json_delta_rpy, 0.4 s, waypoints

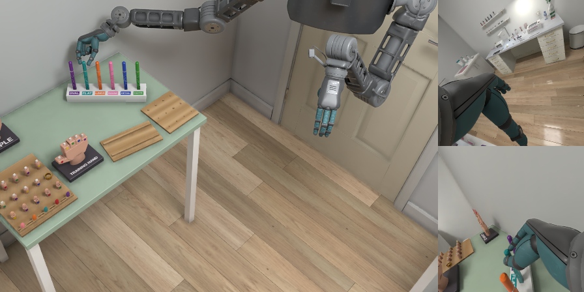R 187 -877 930, 79 2 -62, 5 -100 3, 7, tips 15 32 125, 15 63 126, 7 45 66, -10 42 58. L 460 -3 1137, 0 0 -100, -100 0 0, 96, tips 15 12 123, 21 -106 124, 4 -106 125, -13 -107 122. Base. Camera 1638 -170 2301, -65 -7 -76, -19 98 7

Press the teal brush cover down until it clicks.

{"right": {"position": {"x": 2.5, "y": -0.6, "z": 6.5}, "rotation": {"roll": 0.4, "pitch": 17.3, "yaw": -2.2}, "grip": 0.12, "thumb": {"thumb_x": -0.1, "thumb_y": -2.4, "thumb_z": -0.1}, "index": {"index_x": -0.3, "index_y": 2.4, "index_z": -0.8}, "middle": {"middle_x": -0.7, "middle_y": 0.2, "middle_z": 5.8}, "ring": {"ring_x": 0.0, "ring_y": -1.9, "ring_z": 7.7}}, "left": {"position": {"x": -0.1, "y": 0.0, "z": 0.1}}}
